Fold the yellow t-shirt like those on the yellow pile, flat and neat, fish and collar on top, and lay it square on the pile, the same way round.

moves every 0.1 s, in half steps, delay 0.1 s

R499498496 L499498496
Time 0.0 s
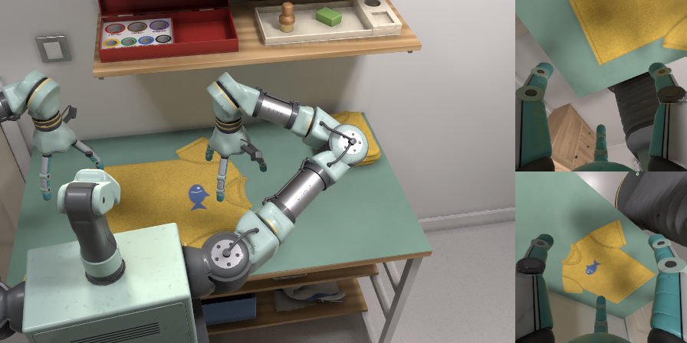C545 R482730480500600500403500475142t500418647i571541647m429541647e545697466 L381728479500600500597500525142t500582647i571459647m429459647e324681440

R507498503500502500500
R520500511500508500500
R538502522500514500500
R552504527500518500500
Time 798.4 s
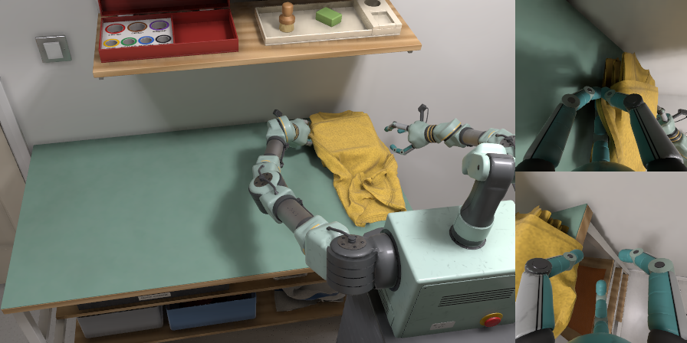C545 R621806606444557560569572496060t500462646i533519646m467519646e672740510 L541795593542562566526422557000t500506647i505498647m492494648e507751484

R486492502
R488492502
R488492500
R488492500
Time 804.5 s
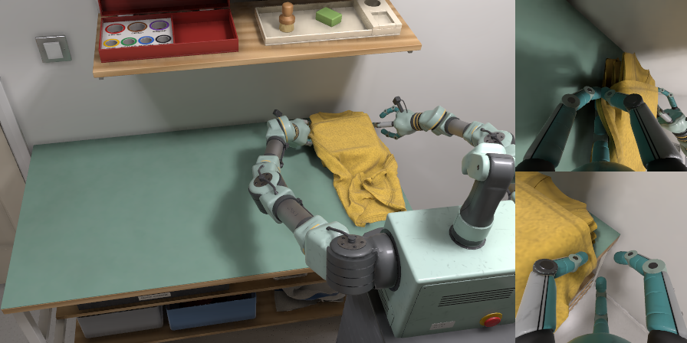C545 R609797611443556560581528551045t500469647i526515647m474515647e661739511 L541795593542562566526422557000t500506647i505498647m492494648e507751484

R497506492
R499506492
R499506492
R499508492
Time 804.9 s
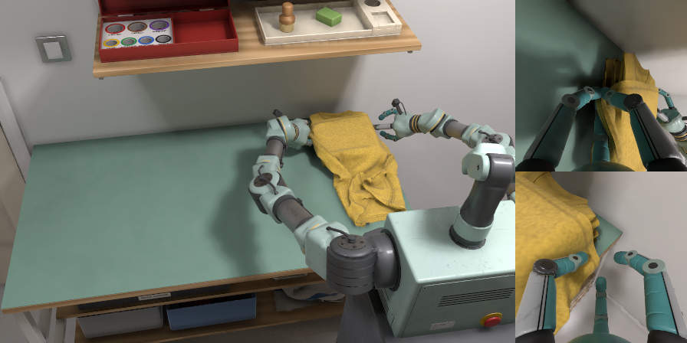C545 R608799611443556560581528551045t500469647i526515647m474515647e660741511 L541795593542562566526422557000t500506647i505498647m492494648e507751484

R499508492
R499510494
R501510494
R501508494
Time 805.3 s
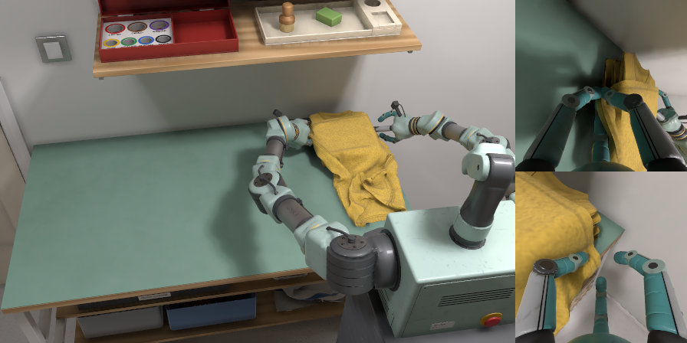C545 R608802611443556560581528551045t500469647i526515647m474515647e659743511 L541795593542562566526422557000t500506647i505498647m492494648e507751484

hold
hold
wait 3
R500496490
R500494488
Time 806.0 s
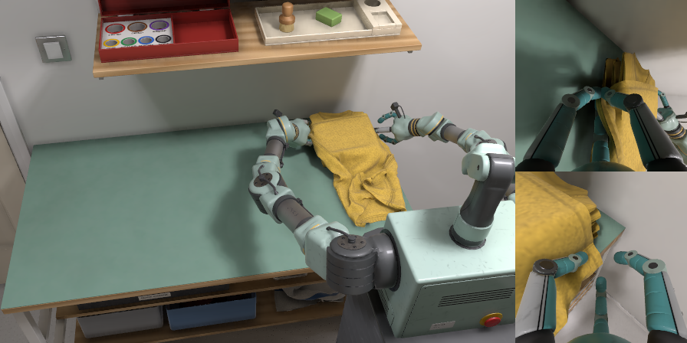C545 R608803611443556560581528551045t500469647i526515647m474515647e657745510 L541795593542562566526422557000t500506647i505498647m492494648e507751484

Rt500499499
hold
hold
hold
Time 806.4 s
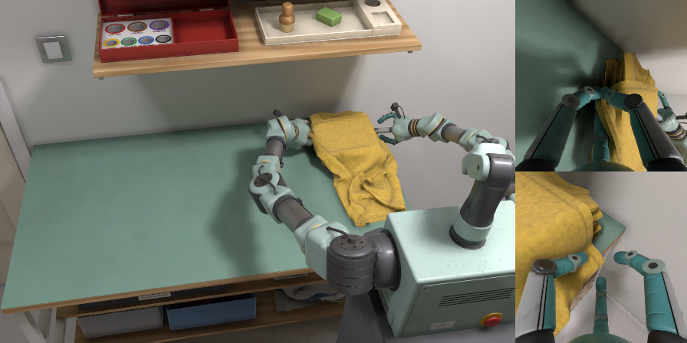C545 R608803611443556560581528551046t500469646i526515647m474515647e659744511 L541795593542562566526422557000t500506647i505498647m492494648e507751484

hold
Rt500500501
hold
R501496492t500504501i495498500m505497500
R500496488502502498500t500505500
R498496486t500505500i495497500m505497500
R496494487t500506500i495497500m505497500
R496494489t500505500i496497500m505497500e492494499
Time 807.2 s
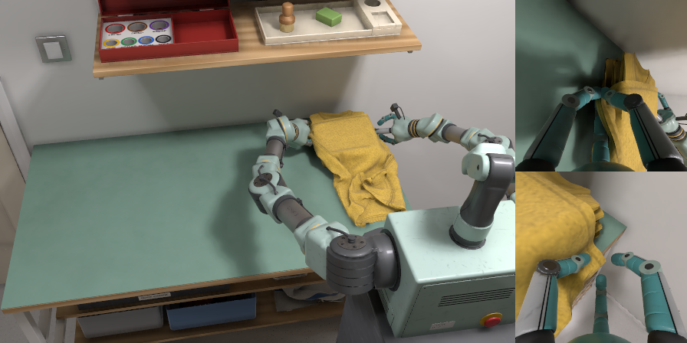C545 R608803610444556561582527550035t500474647i522513647m479512647e660743511 L541795593542562566526422557000t500506647i505498647m492494648e507751484

R494494489t500505500i495497500m505497500
R494492489t500505500i495497500m505497500
R492494489t500505500i495497500m505497500
R496492491t500505500i495497500m505497500
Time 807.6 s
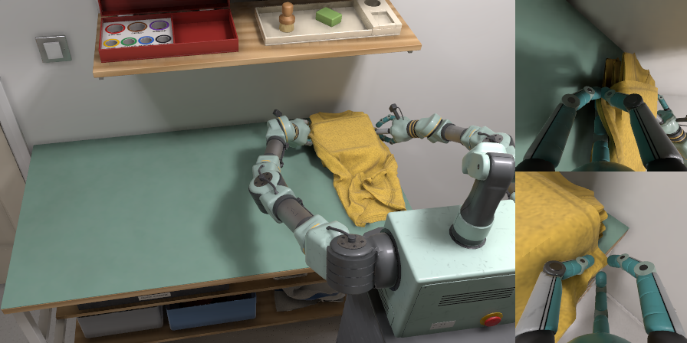C545 R606802609444556561582527550021t500481647i516509647m484509647e661741511 L541795593542562566526422557000t500506647i505498647m492494648e507751484

R497492492504498497500t500505500i495497500m505497500
R499492492507494493500t500505500i495497500m505497500
R499492492510490490500t500505500i495497500m505497500
R501492494512488488500t500506499i495497499m506497499
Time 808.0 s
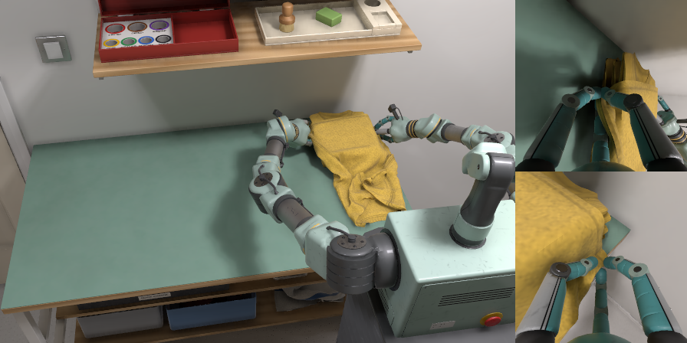C545 R606802608444556561582525552010t500486647i511506647m489506647e662740511 L541795593542562566526422557000t500506647i505498647m492494648e507751484

R501492494514486485500t500506499i494497499m506497499
R501492492514486485500t500506500i495497500m506496499
R501490492514488485500t500504500i495497500m506495499
R501490492512488488500t500501499i494496499m503497498
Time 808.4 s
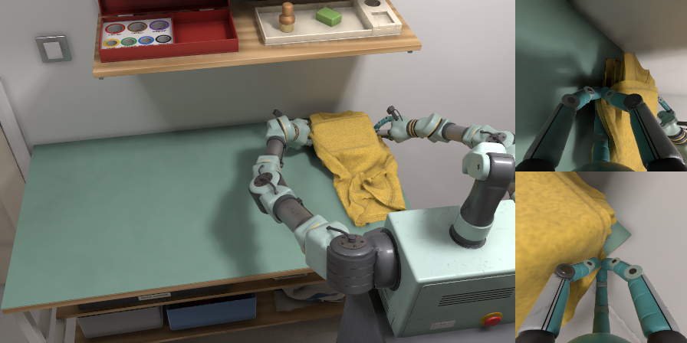C545 R606801608444556561579513560003t500489648i507505648m492505649e663739511 L541795593542562566526422557000t500506647i505498647m492494648e507751484

R501488494510490490500t500509496i491494495m511493494
R501490494507494493500t500520490i479487485m523486484
R501490496t500529483i470482473m532481473
R501490496t500530480i468480469m534479469
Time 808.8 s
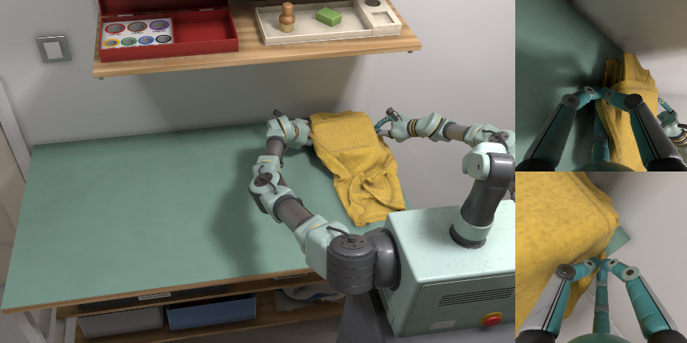C545 R606800608444556561576505565000t500490648i505504648m494505648e664738511 L541795593542562566526422557000t500506647i505498647m492494648e507751484

R501490496m533479469
hold
hold
hold
hold
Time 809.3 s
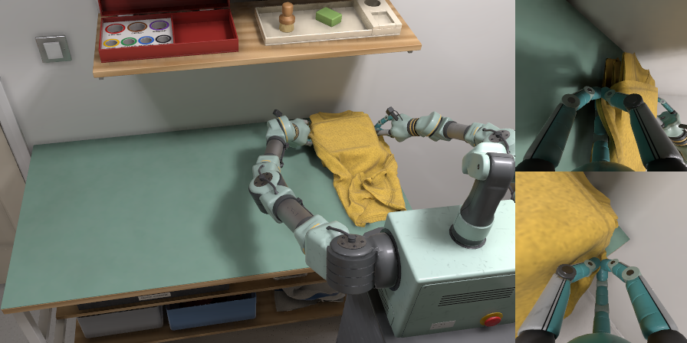C545 R606799608444556562576505565000t500490648i505504648m494505648e664737511 L541795593542562566526422557000t500506647i505498647m492494648e507751484

hold
hold
R500494498
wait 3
R501492496 L501492496502500500500
R503488495 L501488496503502504500
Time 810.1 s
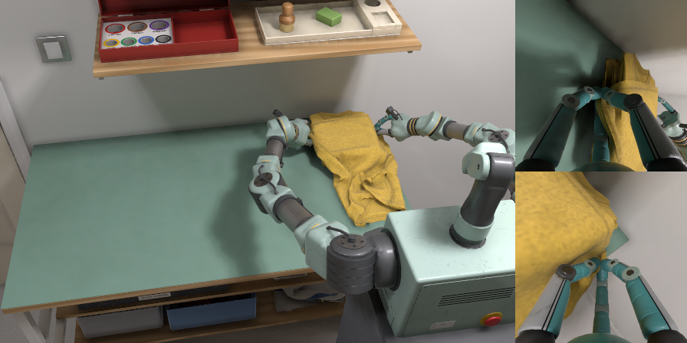C545 R606799608444556562576505565000t500490648i505504648m494505648e664737511 L541795593542562566526422557000t500506647i505498647m492494648e507751484

R505484495500502502500 L499484496505502505500
R508480497 L499482496505504507500
R508480497499504504500 L497482496508504509500
R506476497499504504500 L495480497508506511500
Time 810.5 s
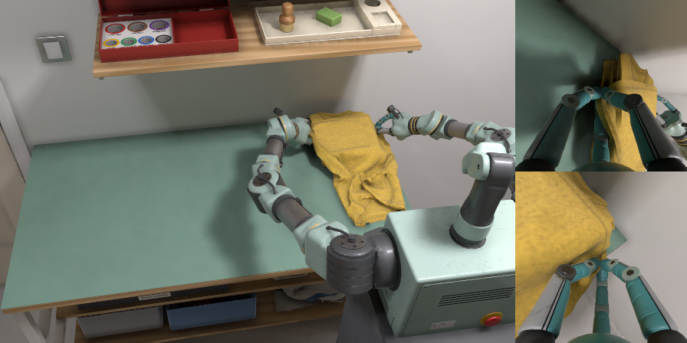C545 R607798608444555562577505564000t500490648i505504648m494505648e665736511 L540793593542562567528421555000t500506647i505498647m492494648e506751483

R506476497499504504500 L495480497510506512500
R506474499499504504500 L494478499510508512500
R508476499497506505500 L494480499513508514500
R508476499497506507500 L494480501513510516500
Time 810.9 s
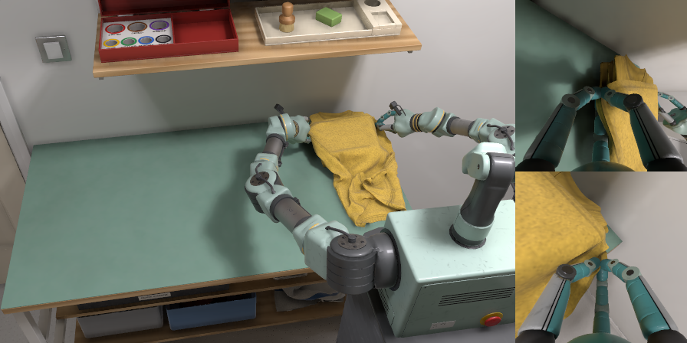C545 R608794608444554563578508562000t500490648i505504648m494505648e667733512 L539790593540561569536421549000t500506647i505498647m492494648e504750483

R506476499495508507500 L492482501513510518500
R504476499496508509500 L490482502513510518500
R502476502496508509500 L488484502516510520500
R502478502496508509500 L489486504516512520500
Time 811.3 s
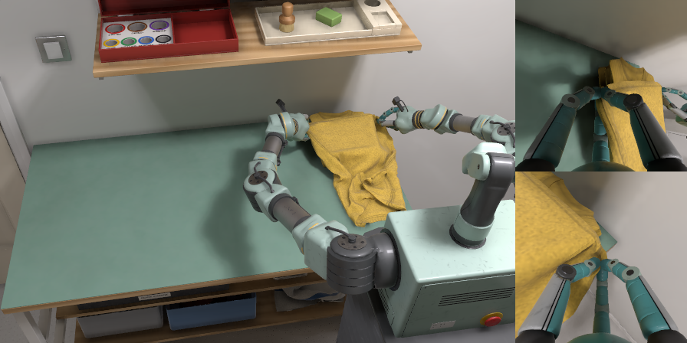C545 R609791609445554564580513559000t500490648i505504648m495505648e668730512 L538787594538559571546421541000t500506647i505498647m492494648e503748483

R502478502496508509500 L487486506518512521500
R502480502494508509500 L487486506516512522500
R502482502494508509500 L485488507518512521500
R502484502494510509500 L485490507516510522500
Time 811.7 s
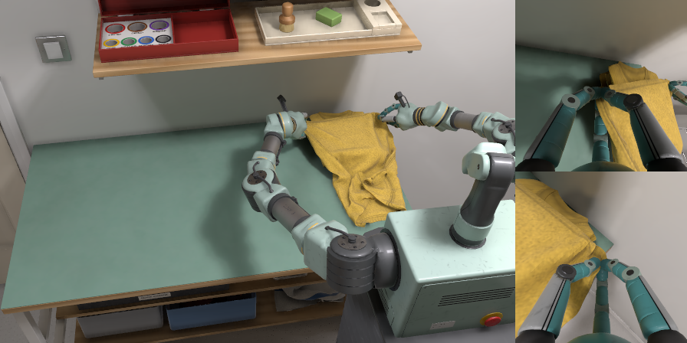C545 R609788610445552565582519554000t500490648i505504648m495505648e668729512 L536786596536557574558424530000t500506647i505497647m492494648e503748482

R502484502494510509500 L485492507516510520500
R500486500494508509500 L485492507516510520500
R500486500494508509500 L487492506513510518500
R500488500496506509500 L487494506513508518500
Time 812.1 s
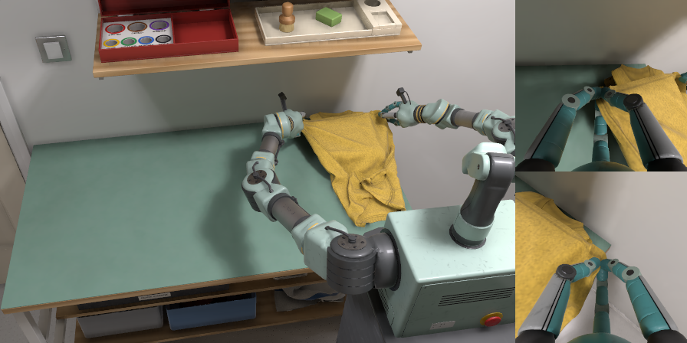C545 R610785611446552566583526549000t500490648i505504648m495505648e668727512 L533784598534554577569430519000t500506647i505497647m492494648e503748482

R500488502495506507500 L489496504511506514500
R500492500497506507500 L490496502508504513500
L496496499505504507500
R501496496498502502500
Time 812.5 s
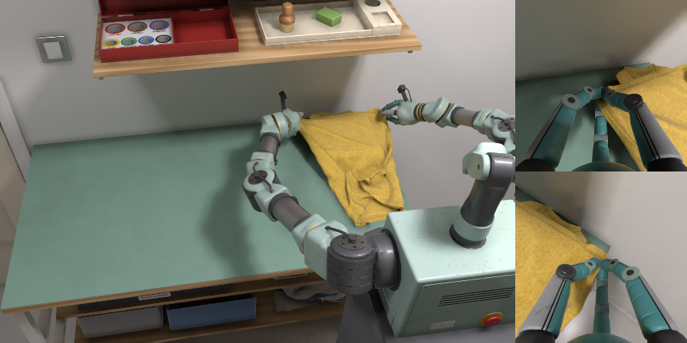C545 R610784612446552566584531545000t500490648i505504648m495505648e667727512 L530784600533552579576435511000t500506647i505497647m492494648e503748483

R501496496
hold
hold
hold
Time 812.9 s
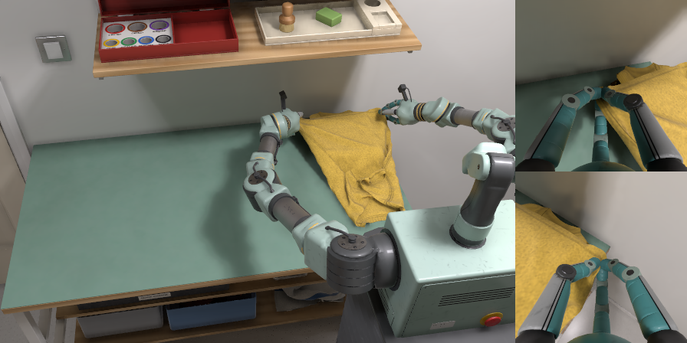C545 R610784612446552566584532544000t500490648i505504648m495505648e667727512 L530784600533551579577437509000t500506647i505497647m492494648e503748483

R499492496502500500500 L502492498502500502500
R499488496 L502490498503502504500
R497484496504498499500 L504484499503504506500
R497484496 L504484501503504508500
R495482497504498497500 L507482503506504509500
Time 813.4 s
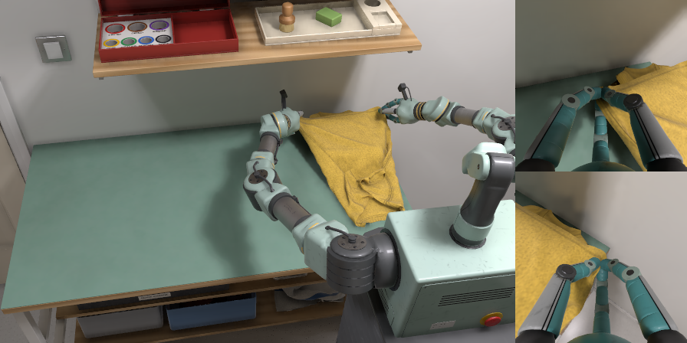C545 R609783612445551567584531545000t500490648i505504648m495505648e667726512 L530783600533551579578438507000t500506647i505497647m492494648e504748483

R493480497504498497500 L507482503506504509500
R491478496504498497500 L509478503506506511500
R489478496504496499500 L509476503506506511500
R489478496506496499500 L511476504506508513500
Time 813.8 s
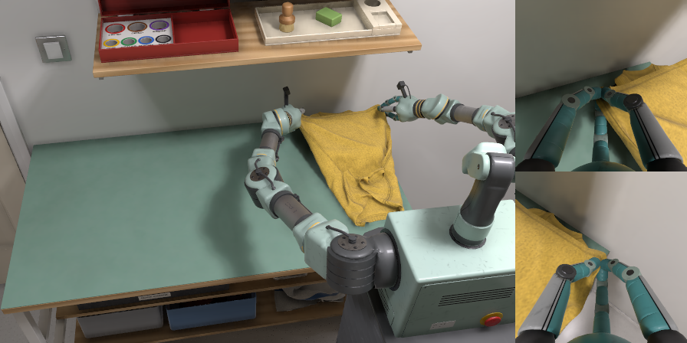C545 R608780612445550567584529546000t500490648i505504648m495505648e667724512 L531780602532550580582442503000t500506647i505497647m492494648e504746484

R489478498506496497500 L513478504508508513500
R487478496506496497500 L513478506508508513500
R485476497506496497500 L513478506509508515500
R483478497505496495500 L513476506509508515500
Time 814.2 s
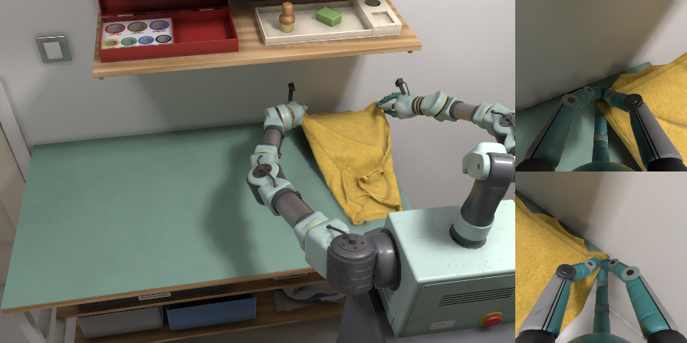C545 R606777613444549567583527549000t500490648i505504648m495505648e667723512 L533777604532549581586449497000t500506647i505497647m492494648e506745485

R481476497507496495500 L517476505507510517500
R480476500507496495500 L519476507507510517500
R477476498507496495500 L521476506509510517500
R477478498507496493500 L524478508509510517500
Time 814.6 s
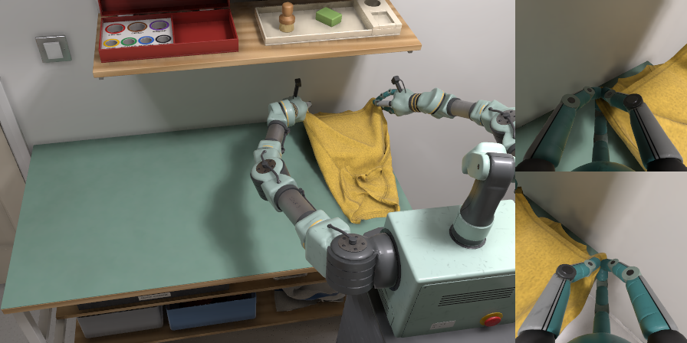C545 R603773613444548567582523552000t500490648i505504648m495505648e665721513 L536774606532549581590458490000t500506647i505497647m492494648e508742487

R475478496509496492500 L524478508509510519500
R473482497509494492500 L528478507509510519500t500473481
R473484495509494492500 L527482505507510519500
R473488495507494493500 L529486501507510519500
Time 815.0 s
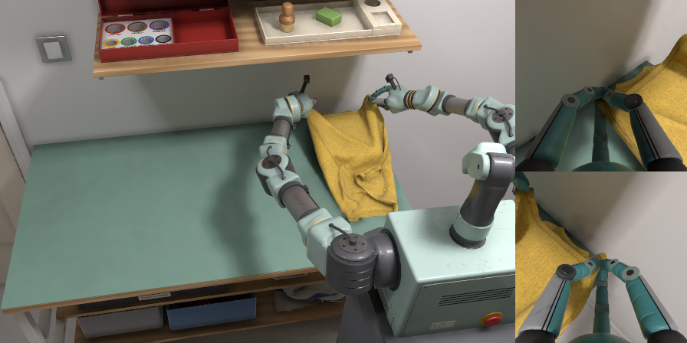C545 R598770613444547568581516556000t500490648i505504648m495505648e662719513 L540771608532548582593468482000t500506647i505497647m492494648e512740489

R473492495507496493500 L531490501507512519500
R472498493507496493500 L528496499510512521500
R472502493507496493500 L528502499509512519500
R474506492507494493500 L530506497507510519500
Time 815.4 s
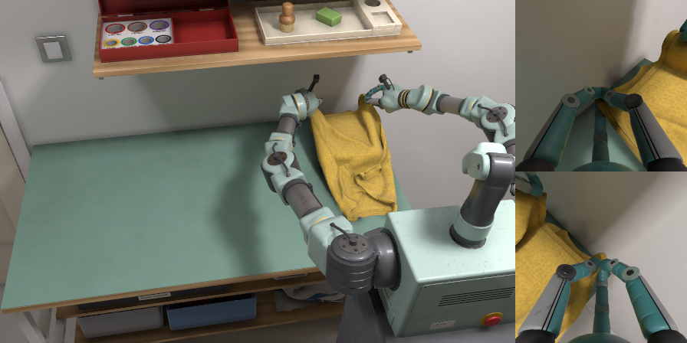C545 R593770613444547568580510558000t500490648i505504648m495505648e658718513 L544770609532548582595480474000t500506647i506497647m492494648e515739490

R472510493507494493500 L530510497507510519500
R474510492505496493500 L528510497507510519500
R474510490505496493500 L526510497507510519500
R478510490505496493500 L526510495507510517500
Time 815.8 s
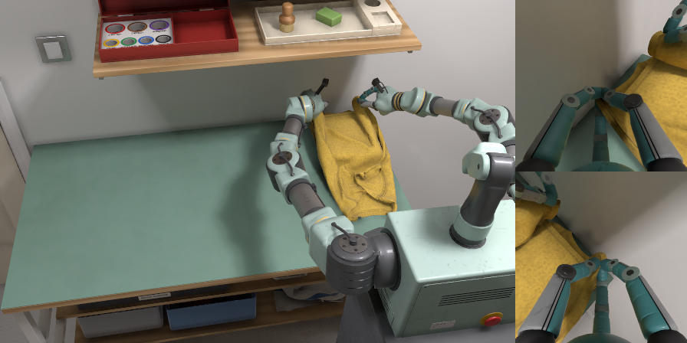C545 R589772613444547568579505561000t500490648i505504648m494505648e654720513 L549772610532548582594492468000t500506647i506498647m492494648e518740491

R480512491505496495500 L524510496507510515500
R482512493505496495500 L521512494504508513500
R482512493505496495500 L519510494504508513500
R486510492505496495500 L519510494504506513500
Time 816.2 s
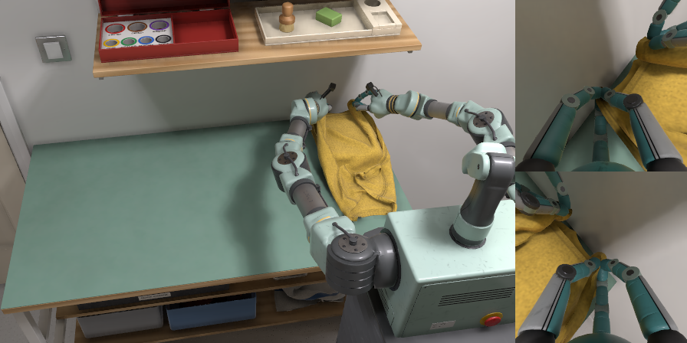C545 R585775612444548568577501563000t500490648i505504648m494505648e651722513 L553775610532548582593502462000t500506647i506498647m492494648e521741492

R486510492505498495500 L515512493506506511500
R488512490504498497500 L515512493504506509500
R488512490504498497500 L513512492504504509500
R490510492504498497500 L513508492503504508500
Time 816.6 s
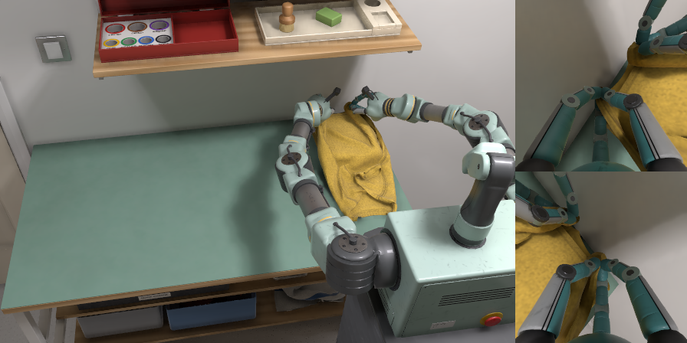C545 R583777612444547568576497565000t500490648i505504648m494505648e648724513 L555777611532548582591509459000t500506647i506498647m492494648e524742493

R491508494504498497500 L511510492503504508500
R493506493502498498500 L509508492503504506500
R495506493502498498500 L509506492
L504502491501502504500
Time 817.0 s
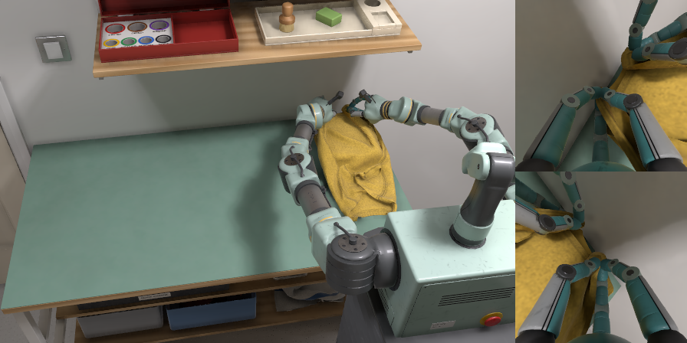C545 R581780612444547568575495565000t500490648i505504648m494505648e647726513 L557780611532548582589513457000t500506647i506498647m492494648e526743493

hold
hold
L503494491
hold
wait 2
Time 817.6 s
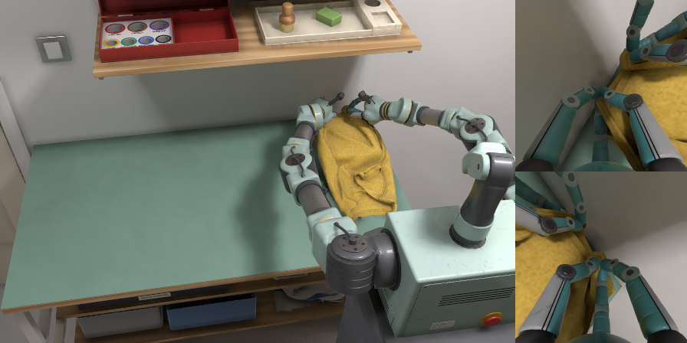C545 R581780611444547568575494566000t500490648i505504648m494505648e647727513 L557780611532548582589515456000t500506647i506498647m492494648e526743493

hold
L502494489
hold
hold
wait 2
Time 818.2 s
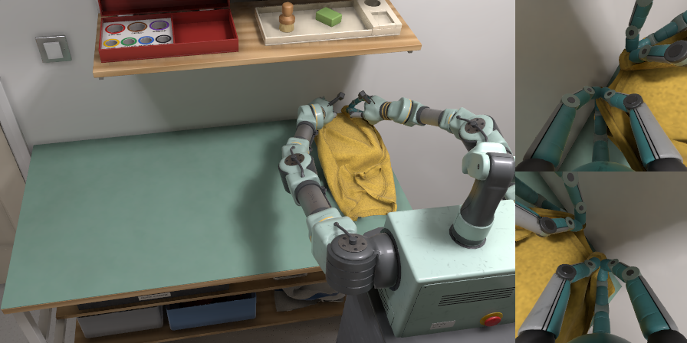C545 R581780611444547568575494566000t500490648i505504648m494505648e647727513 L557780611532548582589515456000t500506647i506498647m492494648e526743493

R505492493502500498500 L498492490
R507486495 L494486489
R511480496503498495500 L488482490502500500500
R513478496505496495500 L486478488502502500500
R517476495507494493500 L484476489
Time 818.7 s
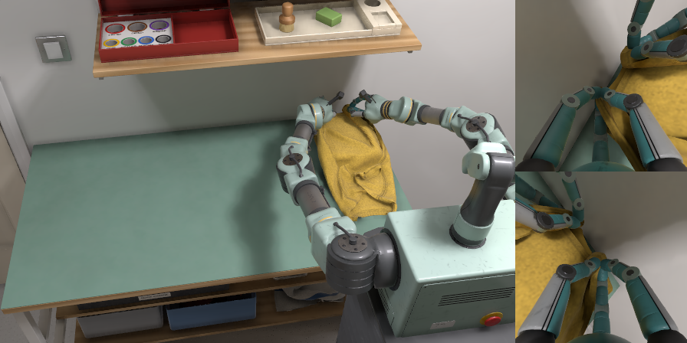C545 R582779612444547568575493566000t500490648i505504648m494505648e647726513 L556779610532548582589515457000t500506647i506498647m492494648e524743493

R517472495507494493500 L486472488
R515468495507494493500 L486470488502502502500
R515466495506494491500 L486468488502504502500
R513466496506494491500 L490464490
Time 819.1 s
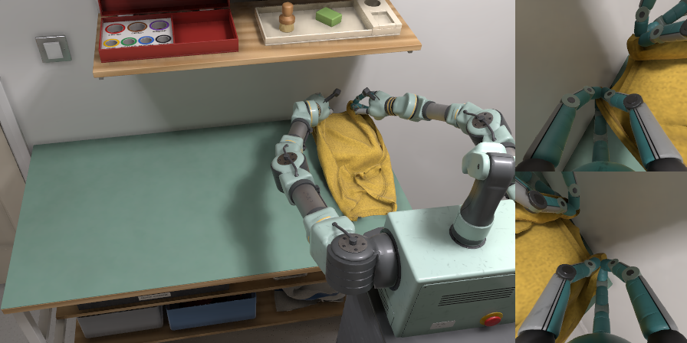C545 R585775612444547568572487568000t500490648i505504648m494505648e651722513 L553775610533547582588515456000t500506647i506498647m492494648e520741492

R509464494508494490500 L492462491502502502500
R505464495509494492500 L497462492502502502500
R501460496509494492500 L501464492503502504500
R501462496509494492500 L501462494503502504500
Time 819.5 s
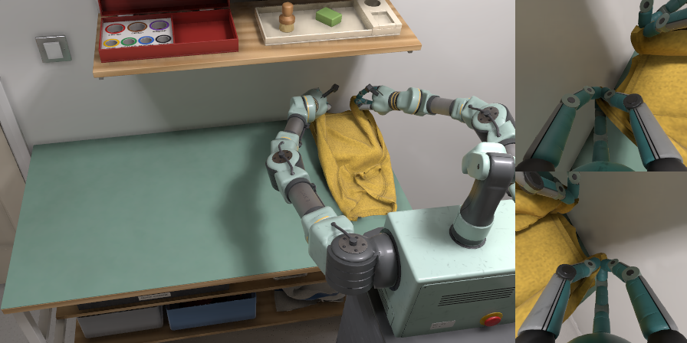C545 R586771612444547568569481570000t500490648i504504648m494505648e653718513 L552770609534547582588516454000t500506647i506498647m492494648e517738491

R499462494509494492500 L501462494503502506500
R501464494511492492500 L501464494505502503500
R501466494511492492500 L501466492505502503500
R501468496509494494500 L501468492505502503500
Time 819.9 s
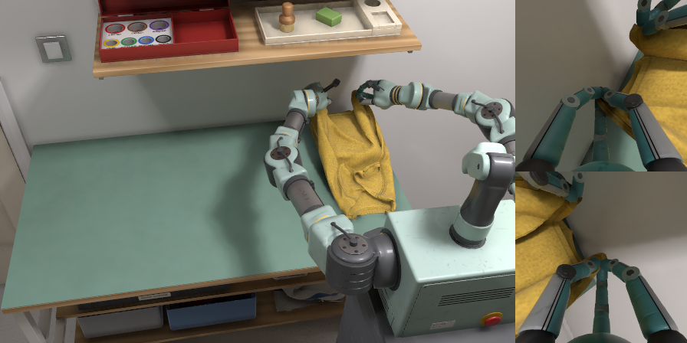C545 R586764612444546569565474571000t500490648i504504648m494505648e654714513 L552764609534546582586519453000t500506647i506498647m492494648e516735491

R499470494507494495500 L503470493
R499476494508496497500 L503476493503502504500
R499480494506496497500 L501480494
R499486494 L501486494502500502500
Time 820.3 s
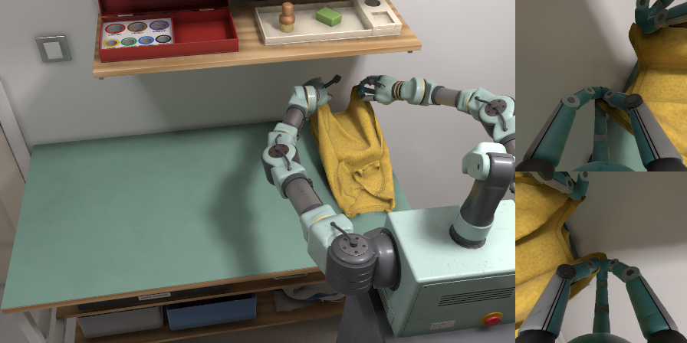C545 R586759612443545569561468572000t500490648i504504648m494505648e655711513 L552759609534545583586522453000t500506647i506498647m492494648e514733491

L501490494502500502500
hold
hold
hold
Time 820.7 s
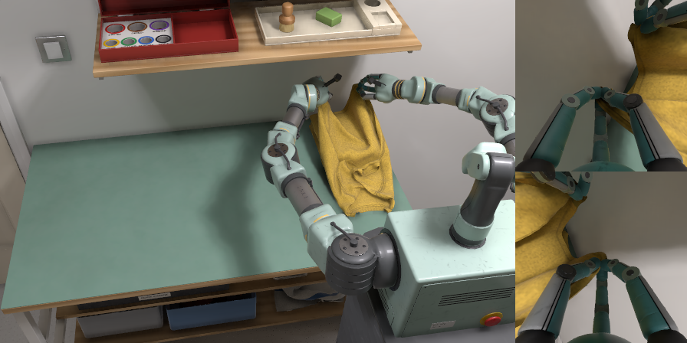C545 R586758612443544569561466572000t500490648i504504648m494505648e655711513 L552758609534544583585523453000t500506647i506498647m492494648e514732491

hold
hold
L501498496
hold
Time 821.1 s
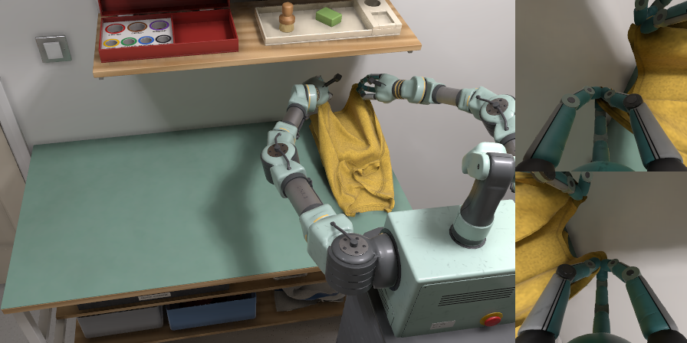C545 R586758612442544569561466572000t500490648i504504648m494505648e655711513 L552758609534544583585523453000t500506647i506498647m492494648e514732491

hold
R501496496
hold
hold
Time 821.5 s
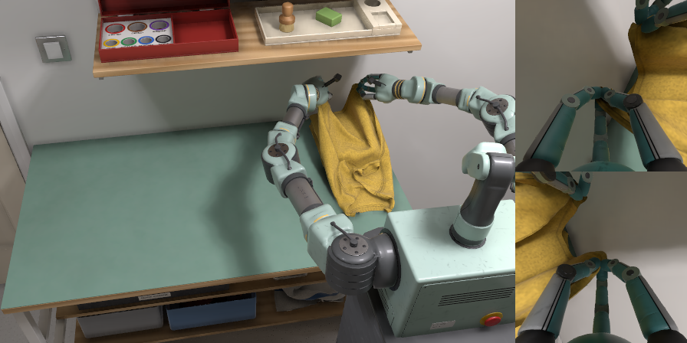C545 R586758612442544569561467572000t500490648i504504648m494505648e655711513 L552758609534544583585523453000t500506647i506498647m492494648e514733491

hold
hold
hold
hold
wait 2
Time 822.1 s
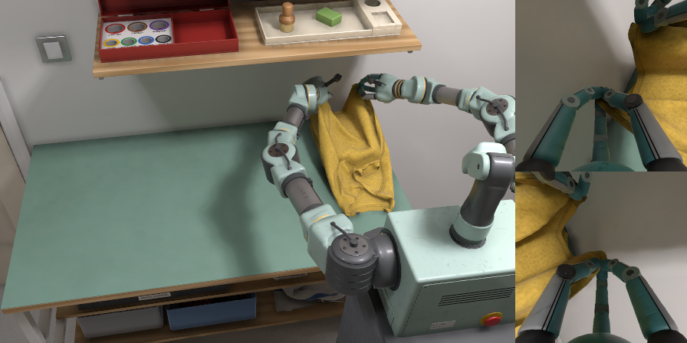C545 R586758612442544569561466572000t500490648i504504648m494505648e655711513 L552758609534544583585523453000t500506647i506498647m492494648e514733491

hold
hold
hold
hold
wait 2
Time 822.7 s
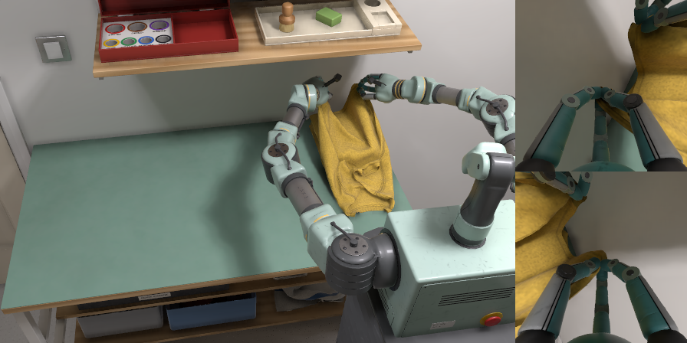C545 R586758612443544569561466572000t500490648i504504648m494505648e655711513 L552758609534544583585523453000t500506647i506498647m492494648e514733491

hold
hold
hold
hold
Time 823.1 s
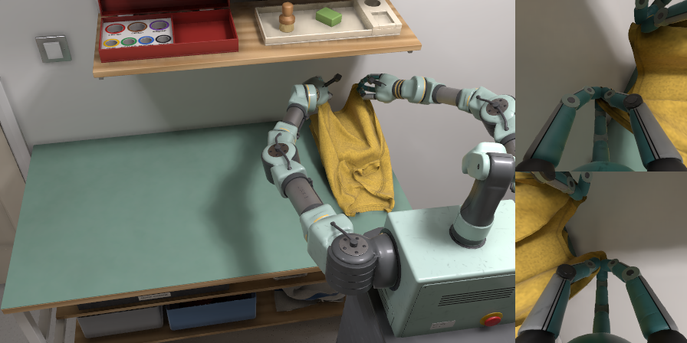C545 R586758612442544569561466572000t500490648i504504648m494505648e655711513 L552758609534544583585523453000t500506647i506498647m492494648e514733491

hold
hold
hold
hold
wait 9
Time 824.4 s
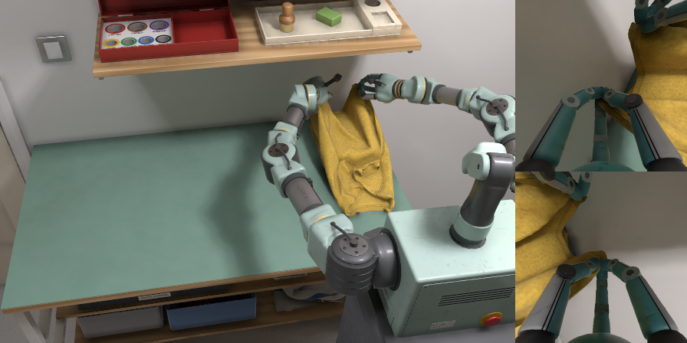C545 R586758612442544569561466572000t500490648i504504648m494505648e655711513 L552758609534544583585523453000t500506647i506498647m492494648e514733491

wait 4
R501496494
R503500495502500498500 L497500494
R508504497 L495504493
R512508498 L491510494
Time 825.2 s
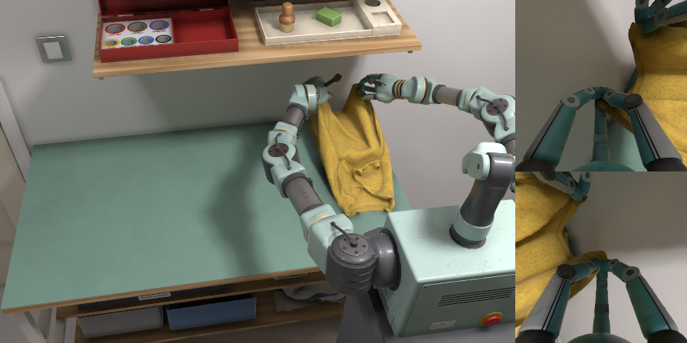C545 R587758612443544569560466572000t500490648i504504648m494505648e655711513 L552758609534544583585523453000t500506647i506498647m492494648e514733491

R514512498502498498500 L488514492498500502500
R514516498 L489516494
R512518498502498498500 L491518494
R509518496 L495518493
